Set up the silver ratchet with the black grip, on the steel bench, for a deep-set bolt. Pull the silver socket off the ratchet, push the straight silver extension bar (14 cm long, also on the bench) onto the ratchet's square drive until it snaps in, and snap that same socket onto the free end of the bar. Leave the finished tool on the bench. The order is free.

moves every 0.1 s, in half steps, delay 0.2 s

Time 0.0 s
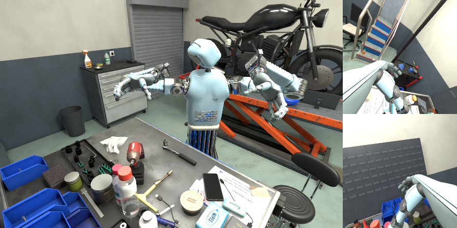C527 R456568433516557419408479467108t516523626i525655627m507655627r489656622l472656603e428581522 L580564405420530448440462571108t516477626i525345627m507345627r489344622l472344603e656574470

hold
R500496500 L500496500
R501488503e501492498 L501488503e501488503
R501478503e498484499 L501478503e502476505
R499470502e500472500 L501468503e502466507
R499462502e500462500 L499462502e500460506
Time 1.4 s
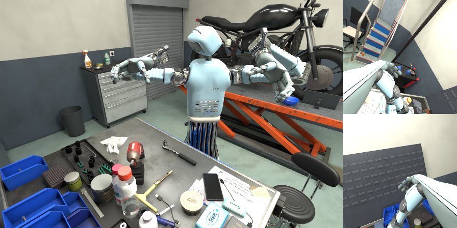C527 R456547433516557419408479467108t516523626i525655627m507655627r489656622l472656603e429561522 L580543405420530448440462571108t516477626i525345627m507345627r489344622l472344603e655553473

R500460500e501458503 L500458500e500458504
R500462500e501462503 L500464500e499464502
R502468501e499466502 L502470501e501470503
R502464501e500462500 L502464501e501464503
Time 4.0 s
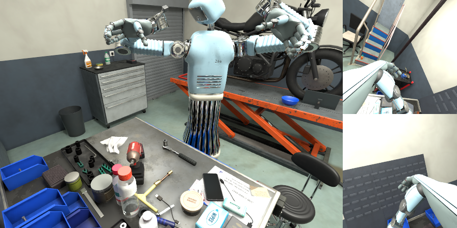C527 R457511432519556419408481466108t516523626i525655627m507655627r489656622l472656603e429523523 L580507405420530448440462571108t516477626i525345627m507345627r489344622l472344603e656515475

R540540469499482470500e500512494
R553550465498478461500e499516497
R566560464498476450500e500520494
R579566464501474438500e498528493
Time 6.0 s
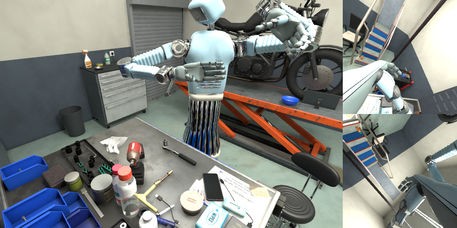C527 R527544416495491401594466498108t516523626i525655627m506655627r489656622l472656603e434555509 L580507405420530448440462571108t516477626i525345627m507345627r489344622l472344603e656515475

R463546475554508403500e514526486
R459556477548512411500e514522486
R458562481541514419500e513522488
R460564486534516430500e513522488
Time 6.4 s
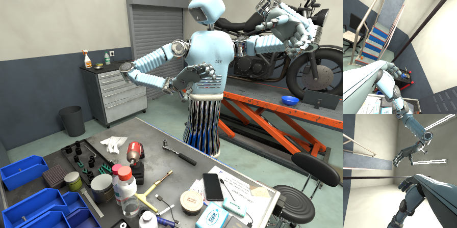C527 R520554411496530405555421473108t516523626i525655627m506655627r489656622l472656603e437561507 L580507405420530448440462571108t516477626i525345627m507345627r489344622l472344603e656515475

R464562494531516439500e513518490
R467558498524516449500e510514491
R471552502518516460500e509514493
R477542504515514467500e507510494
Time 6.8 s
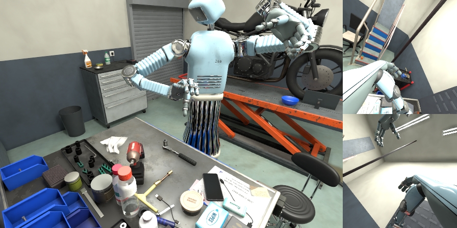C527 R512569409506552415510415449108t516523626i525655627m506655627r489656622l472656603e440565504 L580507405420530448440462571108t516477626i525345627m507345627r489344622l472344603e656515475

R483532504511510477500e504506495
R490520503508506486500e503504497
R495510502e503502499
hold
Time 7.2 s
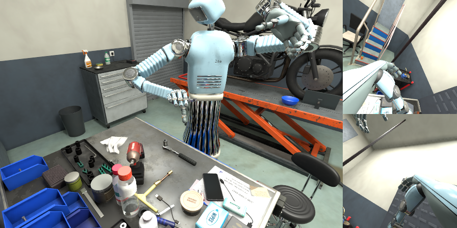C527 R508577410511558419489420441108t516523626i525655627m506655627r489656622l472656603e441567504 L580507405420530448440462571108t516477626i525345627m507345627r489344622l472344603e656515475

hold
hold
R496510511505502498500t500508501i500489500m500489500r500489500l500495503 L489518511498508499500t500493501i500511500m500511500r500511500l500506503
R489522523510506497500t500509502i500488500m500488500r500488500l500491503 L475540520496518499500t500491502i500512500m500512500r500512500l500509503
R484532535512508496500t500511500i500488500m500488500r500488500l500490502 L465558529494528500500t500489500i500512500m500512500r500512500l500511502
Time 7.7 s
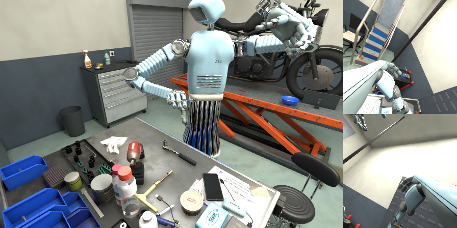C527 R508578411510559420489421440108t516524627i525653628m506653627r489654623l472655604e441567504 L579508405419530450442462572108t516476627i525347627m506347627r489346623l472346604e656516476

R479538541515510495500t500511500i500488500m500488500r500488500l500488500 L459570533492534499500t500490500i500512500m500512500r500512500l500512500
R479544543517510496500t500512500i500488500m500488500r500488500l500489499 L454576535493534497500t500488500i500512500m500512500r500512500l500511499
R479544543517510496500t500508500i500488500m500488500r500488500l500489500e492500525 L452576535493534497500i500512500m500512500r500512500l500511499
R477544542517510494500i500488500m500488500r500488500l500489500 L452578535493536497500i500512500m500512500r500512500l500511499
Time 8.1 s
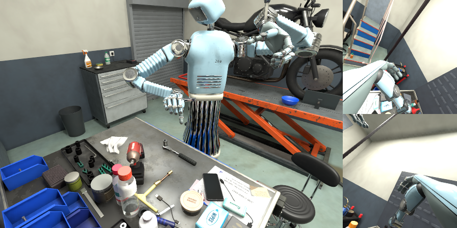C527 R504585419507566425483427434085t516536627i525638627m506638627r489639622l472641607e440568510 L571521412411529466457467584086t516464627i525362627m506362627r489361622l472360607e661526480

R477542542517510494500t500505498i500488500m500488500r500488500l500488500 L452578535492536499500t500495498i500512500m500512500r500512500l500512500
R477544542519510497500t500508500i500495500m500495500r500495500l500496500 L454576535492534499500t500494500i500512500m500512500r500512500l500512500
R479544543519510497500t500512500i500496500m500496500r500496500l500496500 L452576535493534497500t500489500i500510500m500510500r500510500l500506500
R477544542517510494500t500512500m500498500 L450578534493536497500t500488500i500505500m500505500r500505500l500505500
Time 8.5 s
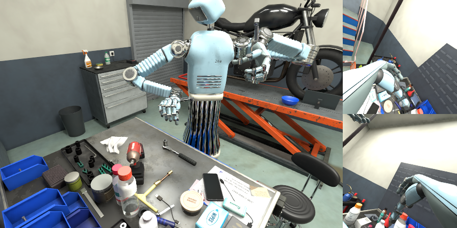C527 R499595428505575434475437427062t516544628i525623627m506623627r489623622l472626606e438568516 L560538420405529488480473594063t516457628i525378627m506377627r489377622l472375606e664539484

R477544542517510494500t500504501i500495500m500496500 L450578534493536497500t500488499i500503500m500503500r500503500l500503500
R479542541517510496500t500504500i500499500m500499500e494496519 L450576534493534497500t500488499e493538506
R479542541517510496500t500506500i500496500m500498500 L451576532493534497500t500499500i500503500m500502500e491534501
R477544542517510494500t500515498i499492499m500496499 L451578532493534497500t500492500i499508499m500505499e487528495
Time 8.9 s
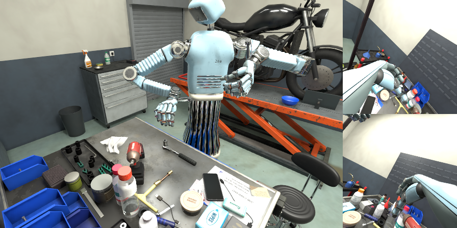C527 R494605438503583444467448421048t516555628i525619627m506620627r489621622l472624606e437568522 L549555429406531512506479598042t516443627i525385627m506385627r489384622l472382606e663549486

R477544542517510494500t500500499i500499500m500499500 L451578532493534497500t500497500i500502500m500501500
R479544543517510496500t500497499i500504500m500502500 L448576533493534497500t500488499i500504500m500502500
R479544543517510496500t500493500 L448576533493534497500t500500499i501495500m500498500
R479544543519510495500t500497500 L448578533493534497500i500496500m500498500
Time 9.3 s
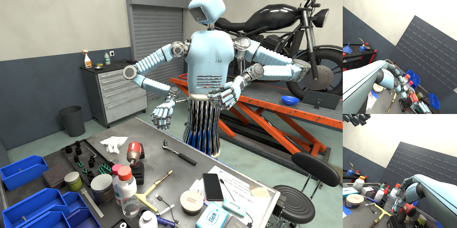C527 R489615448503589455459460418037t516562627i524615627m506618627r489621622l472624606e436567527 L538571437412534534531485594031t516436627i524390627m506388627r489385622l472382606e659555484

R480542544519510495500 L449576531491534496500
R482544545517510494500 L449576531491534494500
R482544545517510496500e499498513 L448578533491534494500
R484542545517510496500e498498510 L446578532491534496500
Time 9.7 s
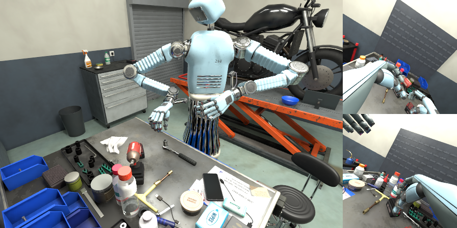C527 R484625458504594467452473417045t516559627i525620627m506620627r489621622l472624606e435566532 L527588446424538554554490583033t516435627i525386627m506386627r489385622l472382606e650553474

R486542546517510494500 L446576532491534496500
R487542549519510495500 L447574535490532494500
R489540549517510496500 L447574537486530492500
R492536546515508495500 L447574537481528493500
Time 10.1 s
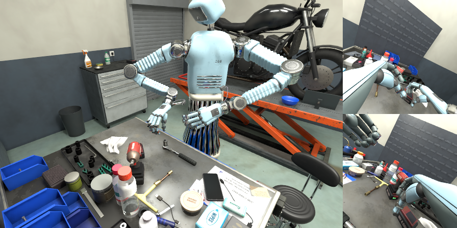C527 R481635468505598479445485418045t516559627i525620627m506620627r489621622l472624606e435566535 L516606454442543569574494567033t516435627i525386627m506386627r489385622l472382606e632550461

R497532540514508497500 L450574538477528493500e410516482
R498526532512506496500 L455578538475526492500e410516488
R499518523510504497500 L460578536477524493500e417520497
R499512519507504498500 L468574532480522492500e423522504
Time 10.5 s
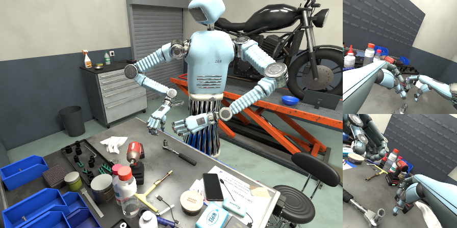C527 R479643478507599490439496421045t516559627i525620627m506620627r489621622l472624606e436567539 L505623463460556573587498549033t516435627i525386627m506386627r489385622l472382606e611553456

R501508513 L479566526481520493500e435520507
R502504507 L487554521484516496500e451520509
L493544517488512497500e466518510
L496532509491508496500e477514508
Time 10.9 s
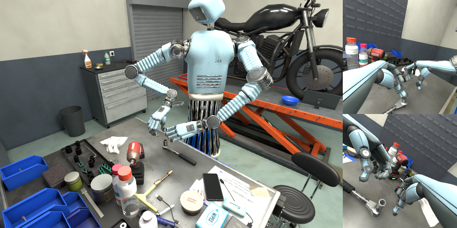C527 R479645482508599493437500422045t516559627i525620627m506620627r489621622l472624606e436567540 L500639469475568569594500534033t516435627i525386627m506386627r489385622l472382606e597558458

L498520506494506498500
L499510504
L500502500498500499500
L502500501
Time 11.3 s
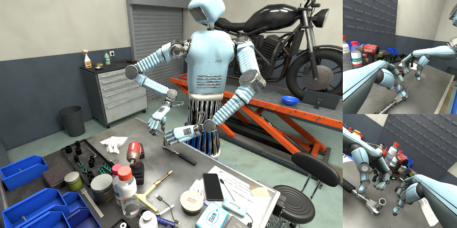C527 R479645482508599493437500422045t516559627i525620627m506620627r489621622l472624606e436567540 L499645471480572567596500528033t516435627i525386627m506386627r489385622l472382606e593561459

hold
R503500499
R513504488 L502504501
R526510478 L504510501
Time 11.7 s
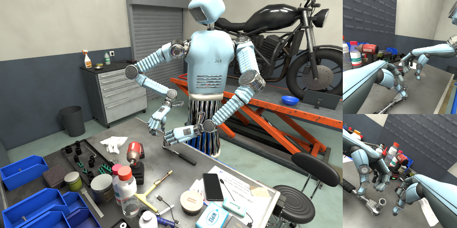C527 R479645482508599493437500422045t516559627i525620627m506620627r489621622l472624606e436567539 L499646471480572566596500528033t516435627i525386627m506386627r489385622l472382606e593561459

R535522471e524546477 L506514502
R536534469503500499500 L507518503
R523542479 L507520503
R509546493500500500500 L507520503
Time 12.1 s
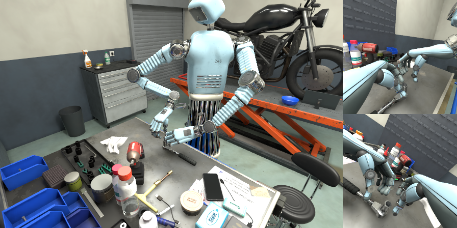C527 R485649477508599493437500422045t516559627i525620627m506620627r489621622l472624606e441576535 L500648471480572566596500528033t516435627i525386627m506386627r489385622l472382606e593563460

R502542501 L507518505
R501532503 L505518504
R502522501 L506520502
R500516500t500506499i500494500m500494500r500494500l500495500 L504520500
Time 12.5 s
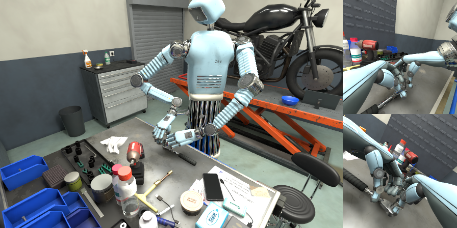C527 R487658475508599494437500422045t516559627i525620627m506620627r489621622l472624606e445581536 L501652472480572566596500528033t516435627i525386627m506386627r489385622l472382606e593566462

Rt500511501i500488500m500488500r500488500l500488500 L504518501
Rt500512499i500488500m500488500r500488500 L502514501
Rt500502502i500488500m500488500r500488500l500488500 L500510500
Rt500503500i500501500m500501500r500495500l500495500 L500508500
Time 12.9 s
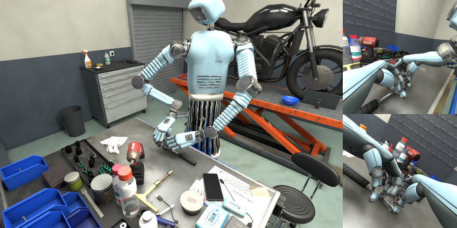C527 R487661475508599494437501422029t516566628i525612627m506612627r489613622l472616606e446582536 L502657472480572567596500528033t516435627i525386627m506386627r489385622l472382606e592569463

R500500500t500511498i500498499m500500499 L502508501
Rt501521494i499494498m500499499 L502510501
Rt501521494i499490498m500495499 L500510500
Rt501513496i499491498 L500508500
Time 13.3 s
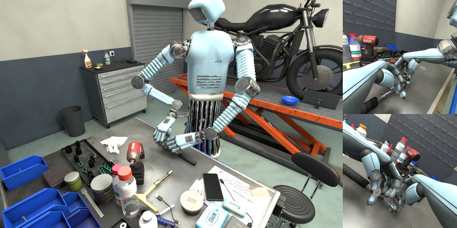C527 R487661475508599494437500422017t517575627i525608627m506610627r489606622l472609606e446582536 L502659472480572566596500528033t516435627i525386627m506386627r489385622l472382606e591571464

Rt500511496m500493498 L500508500
Rt501513495i498490498 L499506502
Rt501511496i499492498 L500508500
Rt501517492i499486497m500487498r500494500l500494500 L502510501
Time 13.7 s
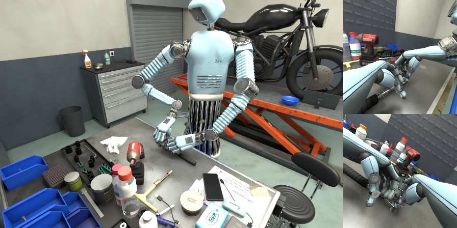C527 R487661475508599494437500422016t516576627i525607627m506610627r489606622l472609606e446582536 L502660472480572566596500528033t516435627i525386627m506386627r489385622l472382606e590572465

L502508501501500498500r499499501
hold
Rt502519492 L502508501
Rt503522490i497487497m500486497 Lr498498502
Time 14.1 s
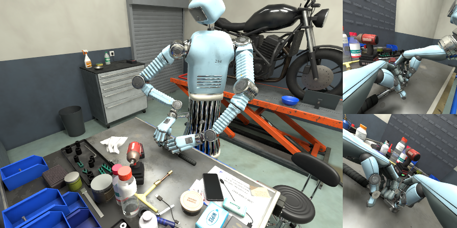C527 R487661475508599494437500422014t516576627i526604627m507610627r489601623l472604606e446582536 L502660472480572566596501528033t516435627i525386627m506386627r489386621l472382606e590572466

R499496502t503524489i497486496m500485497 L502510501
R499492502 L502516501
R499488502t504523489e492490493 L504522501r498497503
R497482501m499484496 L504522500
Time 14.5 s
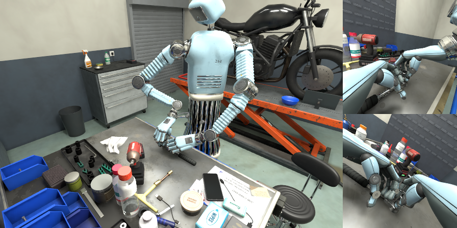C527 R487661475508599494437500422013t515577626i525603627m507610627r489600623l472603606e446583536 L501660472480572566596501528033t516435627i525386627m506386627r489387621l472382606e590573466

R497478501 Lr498495503
R498478499 Lr498494504
R496474499t503522490m500485496
R498468499 L506520500r497493504
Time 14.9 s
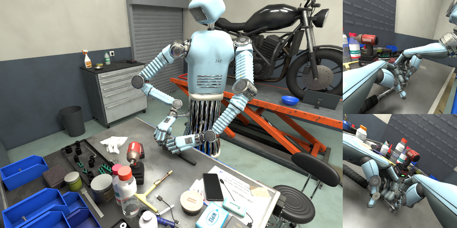C527 R487660475508599494438500422012t516578626i525603627m506611628r489600623l472603606e445581535 L501661472479572566596503528033t516435627i525386627m506386627r489388621l472382606e589573467

R497470501 Lr497492504
R498478499t502517492i498489497m500486496
R499478497t502516493 Lr496493504
R499478497t503518492i498488497m499485496 Lr496492504
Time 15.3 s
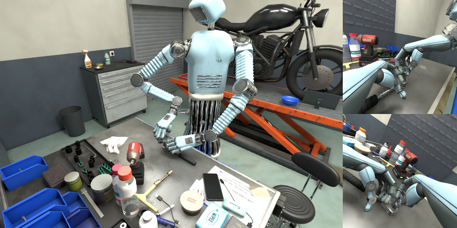C527 R487654476508599494437500422011t516580625i525603627m507612629r489600623l472603606e443579535 L501661472479572566596503528033t516435627i525386627m506386627r489387621l472382606e590573467

R496480499t503520490i498486496m499484495
R496488499 Lr496491504
L502522501
Ri497489496m501482495
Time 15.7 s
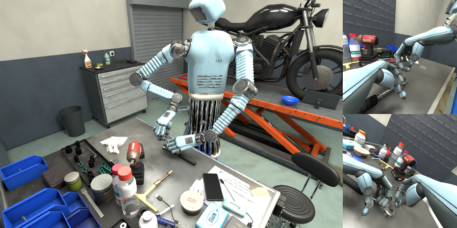C527 R487649476508599494437500422009t516581625i526601627m506612629r489600623l472603606e442577535 L501661472479572566596503528033t516435627i525386627m506386627r489386622l472382606e590573467

Lr496490504
hold
Lr496490505
R495502496 Lr497489505
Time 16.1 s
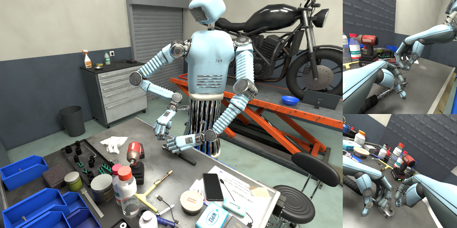C527 R487649476508599494437500422008t515582624i525600627m506614629r489600623l472603606e442577535 L501660472479572566596503528033t516435627i525386627m506386627r488386622l472382606e590573467

R496502494
hold
Lr496488504
hold
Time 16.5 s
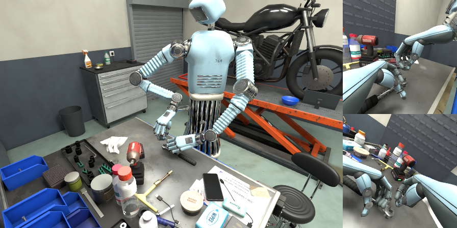C527 R487650475508599494437500422008t514582624i525600627m507614629r489600623l472603606e442577535 L501660472479572565596503528033t516435627i525386627m506386627r489386622l472382606e590573466

hold
R489506513497500501500t505518492 L503502499501500496500r496487504
R480514529496500505500 L503480497500500500500
R474520544494500509500e498496527 L500464494
R473524552491500512500e502498529 L501456492t500506501i500494500m500495500r501495498l500494500
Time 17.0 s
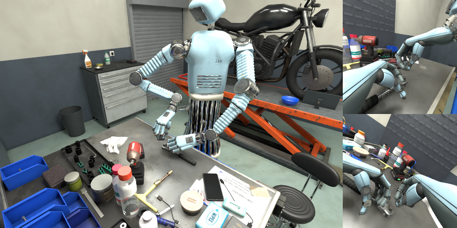C527 R484652479506599492437497422008t515582625i525600627m507614629r489600623l472603606e442577538 L502658471478573565596504528033t516435627i525386627m506386627r485375626l472382606e592572465

R476534551491500512500 L504456489t500507501m500494500r503503497
R481546542492500510500 L505460487r504505497
R490550526494502509500 L505464487r502505498
R495546513497502507500 L505470487r501503499
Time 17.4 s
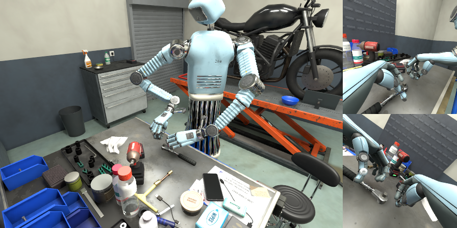C527 R478660489498599485438487423008t515582625i525600627m507614629r489600623l472603606e443578544 L503649469479573565596503528045t516442628i525380627m506380627r488377623l472377606e596564460

R500538504499500504500 L504476489
R502528501 L503482493
R500516500 L502486494
R500508500t506518491m499481494 L501490496
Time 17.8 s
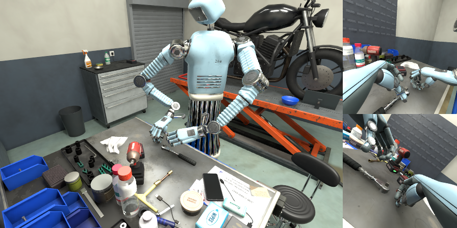C527 R478667489495599484438484423008t515582625i525600627m507614629r489600623l472603606e448583546 L503644467479573565596503528046t516442628i525380627m506380627r489379623l472376606e597559458

R500508500t505515493i498491497m499482495
Rt505517491i498489496m500481494
hold
hold
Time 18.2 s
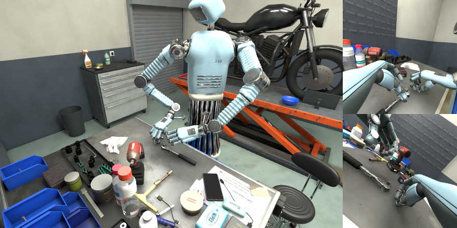C527 R478668489495599484438484423008t517582624i525600626m506613628r489600622l472603606e448583546 L503643466479573565596503528046t516442628i525380627m506380627r489379623l472376606e597558457

R500500500500500500500i498490497m500482495
hold
hold
hold
hold
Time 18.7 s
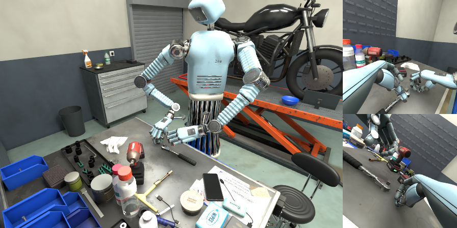C527 R478668489495599483438484423008t517582624i525599626m506613628r489600622l472603606e448583546 L503643466479572565596503528046t516442628i525380627m506380627r489379623l472376606e597558457

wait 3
Rt502512495i498493498m500487497
Rt501504499i499498500m500496500
Rt500499500i500501500m500501500r500501500l500501500
Rt500496500i500503500m500503500r500504500l500504500
Rt500496502i500506500m500505500r500507500l500507500
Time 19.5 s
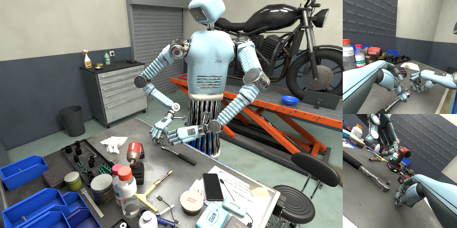C527 R478667489495599484438484423010t517580625i525600627m506614629r489600622l472603606e448583546 L503643466479573565596503528046t516442628i525380627m506380627r489379623l472376606e597558457

Rt500482502i501519500m501513499r500520500l501514500
Rt500485502i501521500r500516500l500514499
Rt500485500i500512500m501504499l500511499
Rt500492499i499502500m500495499
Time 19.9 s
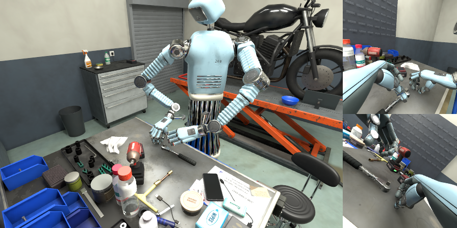C527 R478667489495598483438484423039t517568626i526620627m506627628r489619623l473618606e448583546 L503643466479573565596503528046t516442628i525380627m506380627r489379623l472376606e597558457

Rt501497499m500492500l500502500
R501502503t500498498i500498500m500494500
Rt500499499i500499500
Rt499497500
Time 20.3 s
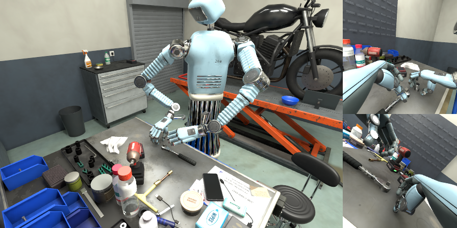C527 R478667489495599484438484423039t518564625i525619627m506619627r489619622l472622606e448583546 L503643466479572565596503528046t516442628i525380627m506380627r489379623l472376606e597558457

Rt499496503
Rt499496503
Rt500499500
Rt500502497
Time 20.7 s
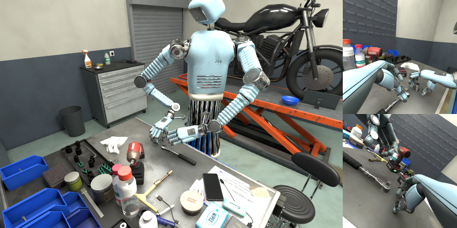C527 R478667489495599483438484423042t516560629i525619627m507618627r489620622l472622606e448583546 L503643466479573565596503528046t516442628i525380627m506380627r489379623l472376606e597558457

Rt500503497
R500496500t500502498
R499476497500500500500t500498499
R494452493t499493501
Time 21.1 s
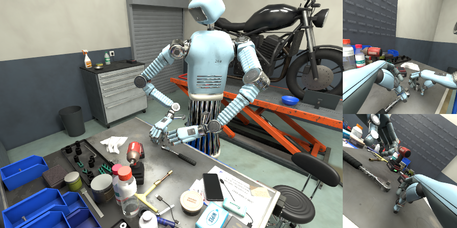C527 R478667489495599484438484423034t517568626i525619627m507618627r489620622l472622606e448583546 L503643466479572565596503528046t516442628i525380627m506380627r489379623l472376606e597558457

R480432479501498498500t499492501
R463426462503498499500t499493501e452438475
R449442443504494500500e452432459
R438464428506492502500t500501500r500497500l500497500e456432453 L497500501498502499500
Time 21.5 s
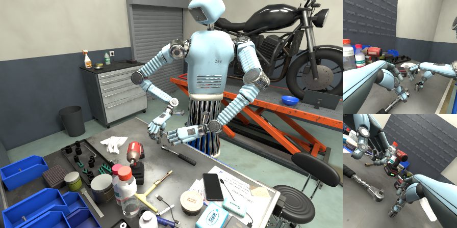C527 R474654485496599485439486422041t516561627i525619627m507618627r489620622l472622606e440574544 L503643467479573565596503528046t516442628i525380627m506380627r489379623l472376606e597558457

R433480424506490500500t500507500i500496500m500498500 L488498508492506499500
R431486423506490500500t500501500i500499500m500499500r500497500 L476496518484510498500
R430488423506490500500t500508499i499494499m500496499 L464496526477514497500
R430488423506490500500t500498500i500499500m500498500 L458498531473516498500
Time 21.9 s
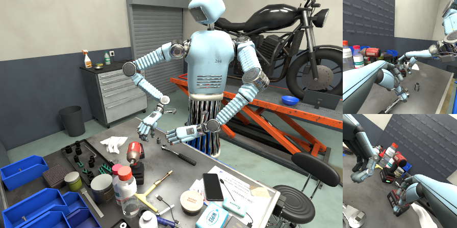C527 R460649469497599490444490417036t516564627i525616627m506617627r489617622l472619606e432559534 L501643468482577562597504524046t516442628i525380627m506380627r489379623l472376606e595557457

R431488423506490502500t500499500 L454500534471518497500
R434490422506490502500 L454504534471518497500
R438492417508490501500e497474460 L454506534471518497500
R444494413508492501500e501484455 L457508532471518497500e449494510
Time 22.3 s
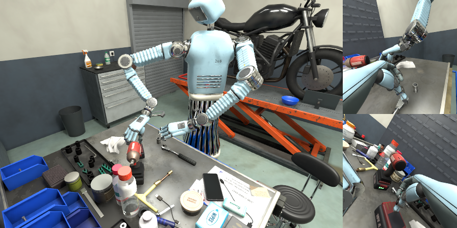C527 R443647449497600495452495412035t516563627i525615627m506615627r489616623l472619606e430550527 L490644475492590544600505508046t516442628i525380627m506380627r489379623l472376606e586555458

R454498409506492502500e506502453 L458512531470518499500e447496514
R467508409506490500500 L460516531473518498500
R480522419504492500500 L465516529475516497500
R492532434504494501500 L469516524477512497500
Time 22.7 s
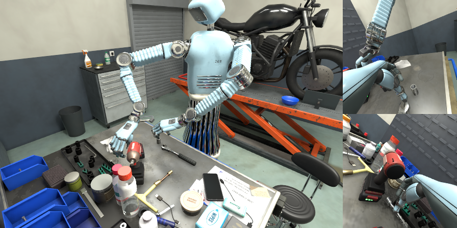C527 R435647432497600501457499410035t516563627i525615627m506615627r489616623l472619606e431549516 L482647480498596527600503495046t516442628i525380627m506380627r489379623l472376606e575554461

R498542461501498503500 L477514519483510500500
R501542481 L483510517487508501500
R503536497 L489506511489506500500
R503524503 L493504508494504500500
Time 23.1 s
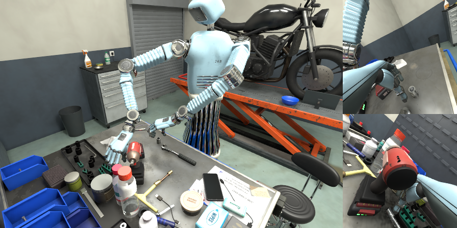C527 R433655421497600502460501408035t516563627i525615627m506615627r489616623l472619606e435558509 L476650484501599513599500487046t516442628i525380627m506380627r489379623l472376606e568556464

R501512503
hold
R502500501 L502500501500500500500
hold
